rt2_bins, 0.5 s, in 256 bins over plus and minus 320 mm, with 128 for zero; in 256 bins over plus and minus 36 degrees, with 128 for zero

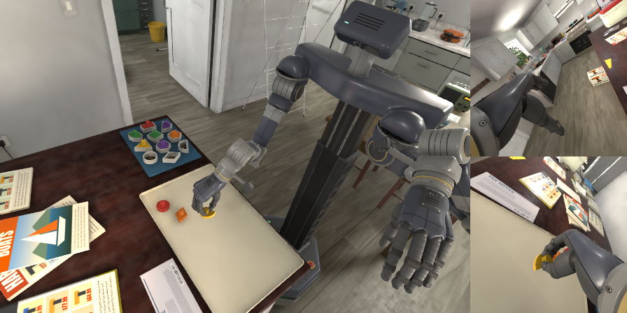R 552 -65 88, 0 1 -100, 98 -19 0, 8, tips 15 33 124, 24 56 125, 7 57 125, -10 42 56, -22 42 51. L 489 382 409, 40 15 -91, -85 -31 -42, 96, tips 15 12 123, 21 -106 124, 4 -106 125, -13 -107 122, -28 -104 102. Base. Camera 880 356 821, -53 -52 -67, -77 63 12

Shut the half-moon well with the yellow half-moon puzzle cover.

0 109 76 128 127 127 40 255 128 128 128 128 128 128 128 128 128 128 128 128 128 128 128 128 128 128 128 128 128 0 128 128 128 128 128 128 128 128 128 128 128 128 128 128 128 128 128 128
